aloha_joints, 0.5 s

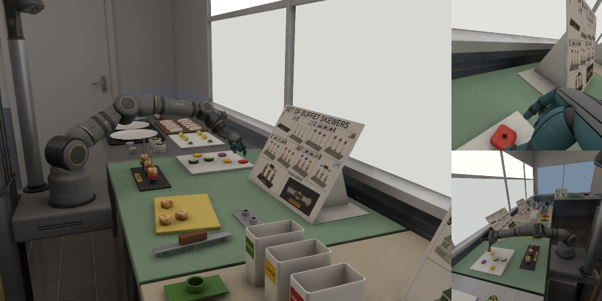R joints -39 61 -43 51 -1 52 99, 691 120 59, 39 15 -91, 37 -93 0, 28, tips 12 11 105, 12 68 105, 5 36 62. Torso joints 487. Base. Camera 129 -1328 473, 32 91 -25, 94 -33 -1
[-0.678, 1.057, -0.757, 0.893, -0.012, 0.908, 1.731, 0.35, 0.012, 0.011, 0.105, 0.012, 0.068, 0.105, 0.005, 0.036, 0.062, 0.487, 0.000, 0.000, 0.000]

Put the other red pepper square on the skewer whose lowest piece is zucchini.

[-0.661, 1.109, -0.762, 0.829, -0.006, 0.948, 1.777, 0.35, 0.012, 0.012, 0.105, 0.012, 0.068, 0.105, 0.005, 0.036, 0.062, 0.487, 0.000, 0.000, 0.000]
